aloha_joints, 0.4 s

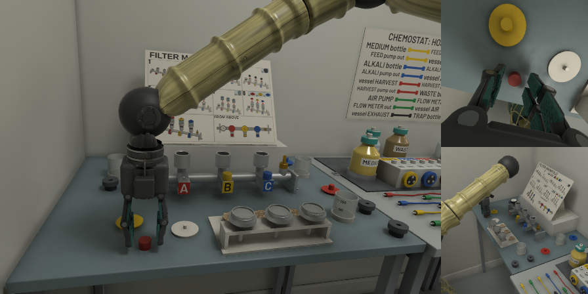R joints 112 5 53 98 111 54 -81, 676 144 37, 1 0 -100, -35 -94 0, 43. Torso joints 617. Camera 215 298 362, 79 -54 -29, -54 -84 8
[1.951, 0.091, 0.920, 1.709, 1.932, 0.948, -1.410, 0.38, 0.617]

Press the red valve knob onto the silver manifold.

[1.937, 0.084, 0.912, 1.704, 1.918, 0.936, -1.404, 0.38, 0.617]
